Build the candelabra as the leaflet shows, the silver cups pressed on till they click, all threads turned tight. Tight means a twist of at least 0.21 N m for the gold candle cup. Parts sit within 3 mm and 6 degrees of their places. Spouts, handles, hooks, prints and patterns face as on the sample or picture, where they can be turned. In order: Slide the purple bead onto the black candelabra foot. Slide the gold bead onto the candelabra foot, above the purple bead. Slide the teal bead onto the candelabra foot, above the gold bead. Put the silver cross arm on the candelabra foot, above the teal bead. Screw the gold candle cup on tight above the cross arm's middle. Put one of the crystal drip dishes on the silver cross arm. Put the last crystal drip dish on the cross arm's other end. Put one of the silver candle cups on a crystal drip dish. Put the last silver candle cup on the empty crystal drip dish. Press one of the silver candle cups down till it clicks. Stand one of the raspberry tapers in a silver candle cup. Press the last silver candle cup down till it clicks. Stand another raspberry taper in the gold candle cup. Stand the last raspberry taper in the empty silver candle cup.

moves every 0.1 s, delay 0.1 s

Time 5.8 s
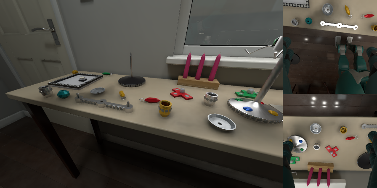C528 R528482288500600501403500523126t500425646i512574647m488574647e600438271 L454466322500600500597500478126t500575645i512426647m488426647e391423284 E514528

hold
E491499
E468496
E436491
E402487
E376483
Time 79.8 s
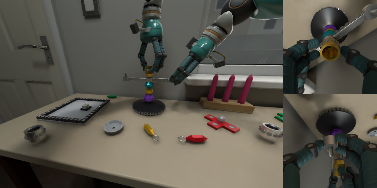C520 R531519341447582521464501407018t500482645i512517647m488517646e611473272 L507510344500600500428500569034t500526645i512475647m488475647e447432305 E510520

L500500501500444500500t500497500i500504500m500504500
L500500500500448500500t500496500i500505500m500505500
L500499500500455500500t500496500i500505500
L500500500500473500500t500501500i500505500m500505500
L501500500500490500500i500505500m500505500
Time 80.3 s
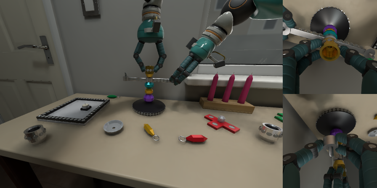C520 R531519341447582521464501407018t500482645i512517647m488517646e611473272 L507510344500600500401500485028t500524646i512479647m488479646e450428302 E510520

Li500501500m500505500
Lm500505500
L499500500500503500500t500494499i500504499m500503499
L499500500500519500500t500486496i500511497m500508497
L499501500500536500500t500480493i500515494m500513494
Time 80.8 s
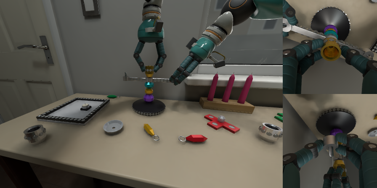C520 R531519341447582521464501407018t500482645i512517647m488517646e611473272 L507510344500600500401500486025t500525645i512481647m488483647e451428302 E510520

L500501500500548500500t500486495i500512496m500511496
L500501500500554500500
L500501500500557500500i500512496
L499501500500558500500e495509505
L499501500500557500500t500484494i500514495m500512495
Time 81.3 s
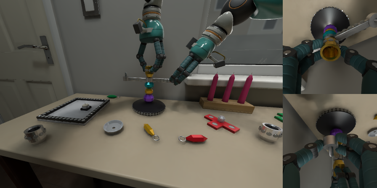C520 R531519341447582521464501407018t500482645i512517647m488517646e611473272 L507510344500600500430500571023t500523645i512482647m488484646e447433305 E510520

L499501500500557500500t500482493i500515494m500514494
L499500500500557500500t500480492i500517493m500515493
L499500500500557500500m500515494
L499500501500557500500e497507503
L499500501500557500500
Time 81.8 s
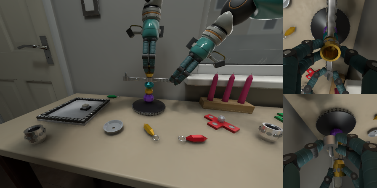C520 R531519341447582521464501407018t500482645i512517647m488517646e611473272 L507510344500600500527500596023t500523645i512483646m488484646e444438307 E510520

L500500501500557499500
L499500501500557499500
L500500501500558500500
L500500501500557500500e499506502
L500500501500557499500
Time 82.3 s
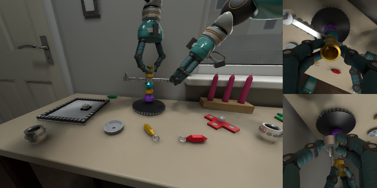C520 R531519341447582521464501407018t500482645i512517647m488517646e611473272 L507510344499600500597501524023t500523645i512482646m488483646e442443309 E510520

L500500501500557499500
L500500501500557500500
L501500501500557500500t500483494i500514495m500513495e499505501
L501500501500557499500t500482493i500515494m500514494
L501500501500558499500t500481493i500516494m500515494
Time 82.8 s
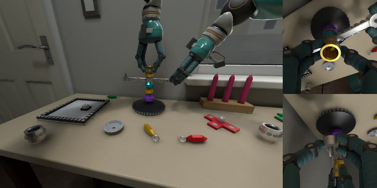C520 R531519341447582521464501407018t500482645i512517647m488517646e611473272 L506510344499600500570500428023t500523645i512483646m488484646e441446310 E510520

L501500501500558499500
L501500500500557500500e500504501
L501500500500557500500
L501500500500556500500
L501500500500553500500t500486495i500512496m500511496
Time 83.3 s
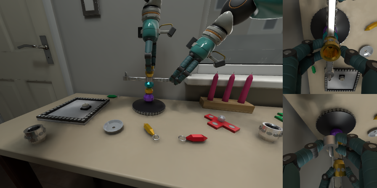C520 R531519341447582521464501407018t500482645i512517647m488517646e611473272 L507510345500600500473500404023t500523645i512483646m488484646e440449311 E510520

L501500500500546500500t500487495i500511496m500510496
L500500500499527500500
L500500500500510500500
L500500499500502500500
hold
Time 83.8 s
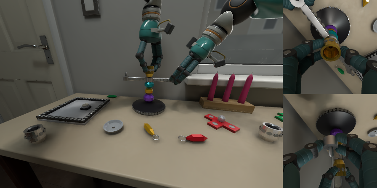C520 R531519341447582521464501407018t500482645i512517647m488517646e611473272 L507510345500600500427500431023t500524645i512483646m488484646e440451311 E510520

Lt500490497i500509498m500508498
Lt500497499i500503499m500503499
Lt500501500i500499500m500499500
L500500500t500502500i500498500m500498500
L500500500500497500500t500503500i500497500m500497500
L500500500500481500500t500503500e501495499
L500500500500464500500t500502500
L500500500500452500500t500499500i500498500m500498500
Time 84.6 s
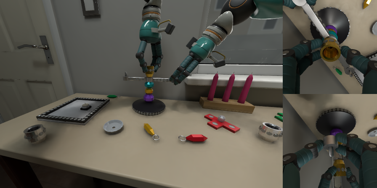C520 R531519341447582521464501407018t500482645i512517647m488517646e611473272 L507510344500600500435500424030t500527645i512479647m488480646e440451311 E510520

L499500500500446500500i500496500m500496500
L499499500500443500500m500496500
L500500500500443500500e503492499
L500500500500443501500m500498500
L500500500500443501500
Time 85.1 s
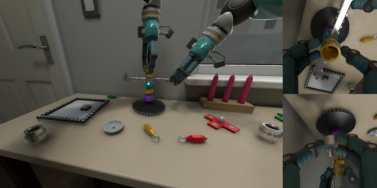C520 R531519341447582521464501407018t500482645i512517647m488517646e611473272 L507510344500600500527500404033t500526645i512475647m488476646e441448310 E510520

L500499499500443500500
L500500499500443500500
L500500500500443500500e502492498
L500500500500442500500
L500500500500442500500
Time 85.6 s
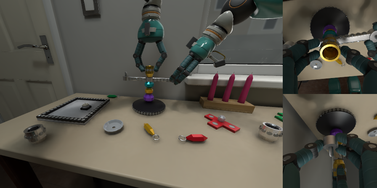C520 R531519341447582521464501407018t500482645i512517647m488517646e611473272 L507510344500600500597500475034t500526645i512475647m488475646e441445309 E510520

L500502499500443501500e504492497
L501499500500443501500
L501499500500443500500
L500500500500443500500
L499501500500443500500e504491497
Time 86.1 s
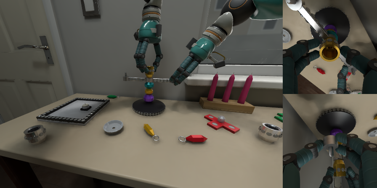C520 R531519341447582521464501407018t500482645i512517647m488517646e611473272 L507510344500600500570500572034t500526645i512475647m488475646e443440308 E510520

L500500500500443500500
L501499500500443500500
L501499500500443501500
L500500500500443501500
L500500500500443500500e506489495
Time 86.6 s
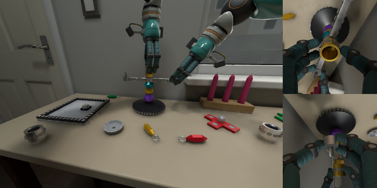C520 R531519341447582521464501407018t500482645i512517647m488517646e611473272 L507510344500600500472500596034t500526645i512475647m488475646e445436306 E510520

L500500500500443500500
L500500501500443500500
L500500501500444500500t500497501i500504500m500504500
L500500501500448500500t500496501i500505500m500505500
L500500500500455500500t500496500i500505500
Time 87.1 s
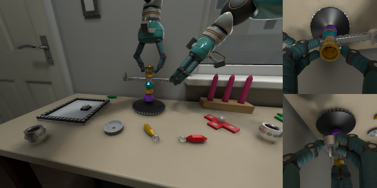C520 R531519341447582521464501407018t500482645i512517647m488517646e611473272 L507510344500600500403500525033t500526645i512475647m488475646e448431304 E510520

L500500500500472500500t500500499i500505500m500505500
Lt500500499i500505500m500505500
Li500501500
Li500501500m500500499
L500500500500503500500t500491497i500507497m500505498e503497498
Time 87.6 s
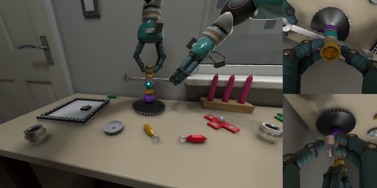C520 R531519341447582521464501407018t500482645i512517647m488517646e611473272 L507510344500600500402500481027t500525645i512481647m488482647e450429302 E510520

L500500500500519500500t500483494i500513495m500511496e501500500
L500500500500536500500t500478491i500517493m500515494
L500500500500548500500t500479492m500514495
L500500500500555500500m500514495
L500500499500557500500
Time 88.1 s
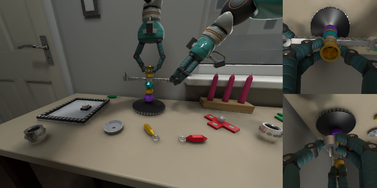C520 R531519341447582521464501407018t500482645i512517647m488517646e611473272 L507511344500600500404500527023t500523644i512482646m488483646e449430303 E510520

L500500499500557500500
L500500500500557500500
L500500500500558500500
L499500500500558500500
L499500500500557500500e496507503
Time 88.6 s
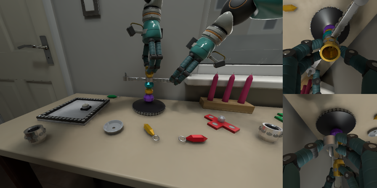C520 R531519341447582521464501407018t500482645i512517647m488517646e611473272 L507511344500600500475500597023t500522644i512482646m488483646e445436306 E510520

L499500500500557500500
L499500500500557500500
L499500500500557499500
L499500501500558499500
L499500501500557500500e498506502
